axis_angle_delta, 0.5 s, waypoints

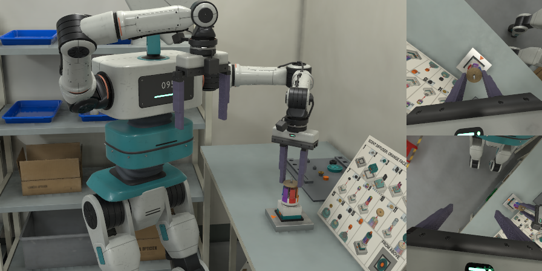R 431 -92 1166, 0 0 -100, 0 100 0, 128. L 458 240 920, 0 0 -100, -94 -34 0, 46. Base. Camera 1350 -830 1514, -74 60 -31, 62 78 1

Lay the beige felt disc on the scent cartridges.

right position: 0.0 0.0 0.0
left position: -0.1 0.0 -0.8; rotation: -0.40 -0.92 -0.02 0.1; gripper: 6.1
base: 0.0 0.0 0.0
